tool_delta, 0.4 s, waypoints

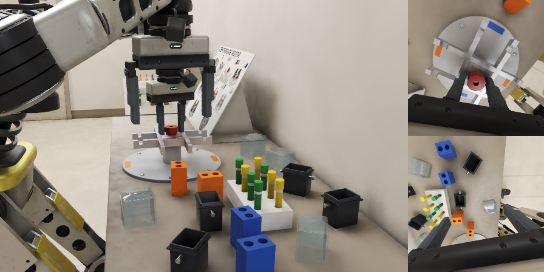R -51 147 643, 0 100 0, -92 0 -39, 110. L -83 270 1002, 0 100 0, -91 0 -42, 42. Base. Camera 367, 0 28 96, 100 0 0

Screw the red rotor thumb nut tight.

R500500500500500500500 L500500500500500429500 B500500500
